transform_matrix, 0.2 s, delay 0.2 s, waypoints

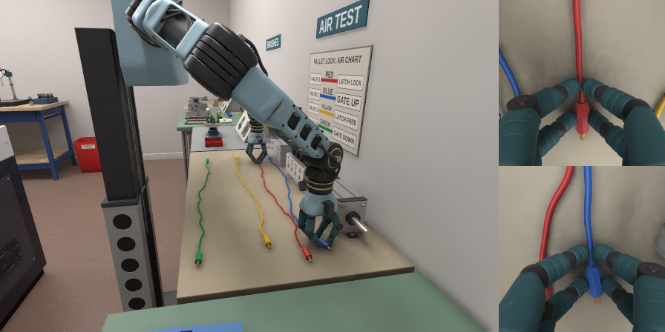R 419 -382 15, 1 0 -100, 99 14 1, 2, tips 18 0 131, 19 18 132, -19 27 131, -19 1 131. L 402 264 16, 0 0 -100, -100 3 0, 0, tips 19 7 132, 19 -9 132, -19 -12 130, -19 13 131. Base. Camera 155 -936 418, 16 93 -33, 98 -17 0
right matrix: -0.141 0.990 0.005 0.419 0.990 0.141 0.003 -0.382 0.003 0.006 -1.000 0.015; gripper: 0.002; thumb: 0.018 0.000 0.131; index: 0.019 0.018 0.132; middle: -0.019 0.027 0.131; ring: -0.019 0.001 0.131
left matrix: -0.028 -1.000 -0.002 0.402 -1.000 0.028 -0.001 0.264 0.001 0.002 -1.000 0.016; gripper: 0.000; thumb: 0.019 0.007 0.132; index: 0.019 -0.009 0.132; middle: -0.019 -0.012 0.130; ring: -0.019 0.013 0.131
base: 0.000 0.000 0.000

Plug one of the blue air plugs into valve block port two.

right matrix: -0.159 0.987 0.003 0.419 0.987 0.159 0.003 -0.382 0.003 0.004 -1.000 0.015; gripper: 0.009; thumb: 0.018 -0.019 0.131; index: 0.019 0.019 0.131; middle: -0.019 0.020 0.131; ring: -0.019 -0.018 0.131
left matrix: -0.027 -1.000 -0.002 0.402 -1.000 0.027 0.001 0.264 -0.001 0.002 -1.000 0.014; thumb: 0.019 -0.016 0.120; index: 0.019 0.022 0.112; middle: -0.019 0.016 0.116; ring: -0.019 -0.014 0.116
